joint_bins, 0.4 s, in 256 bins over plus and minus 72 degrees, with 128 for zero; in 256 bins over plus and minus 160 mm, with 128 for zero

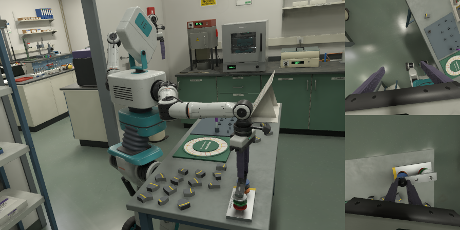R joints 88 139 -86 70 -89 94 15, -83 -740 933, 0 2 -100, -99 -11 0, 28. L joints 157 24 -137 66 -35 107 -155, 437 242 1277, 0 0 -100, 0 -100 0, 128. Torso joints 346. Base. Camera -919 -1235 1519, 66 67 -32, 69 -72 -10

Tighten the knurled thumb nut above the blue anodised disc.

127 128 128 128 129 127 147 36 128 128 128 128 128 128 128 255 128 128 128 128
